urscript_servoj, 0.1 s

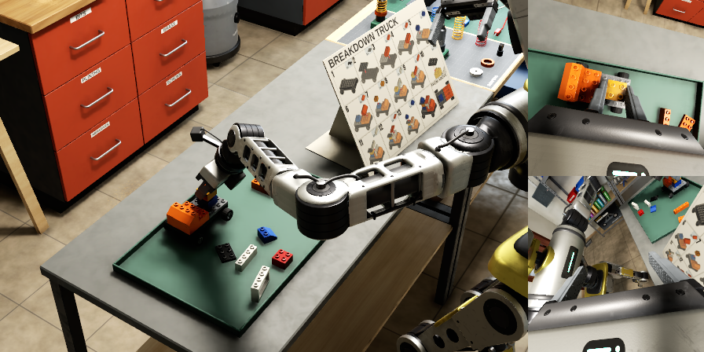R joints 69 39 -36 108 -48 89 -11, 325 -66 1171, -39 79 -48, 89 20 -40, 110. L joints 91 84 -99 98 -111 55 38, 490 495 925, 51 15 -85, 27 -96 -1, 31. Torso joints 391. Base. Camera -611 1185 1989, 62 -48 -62, -61 -79 -1
servoj([1.2079, 0.6792, -0.6198, 1.8817, -0.8335, 1.5541, -0.1870]) # right
rq_move(0) # right
servoj([1.5801, 1.4599, -1.7212, 1.7128, -1.9297, 0.9629, 0.6565]) # left
rq_move(184) # left
set_torso([0.391])
set_base([0.000, 0.000, 0.0000])

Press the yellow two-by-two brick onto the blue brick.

servoj([1.2091, 0.6769, -0.6215, 1.8793, -0.8349, 1.5544, -0.1870]) # right
servoj([1.5653, 1.4576, -1.7279, 1.7062, -1.9294, 0.9471, 0.6558]) # left
rq_move(214) # left
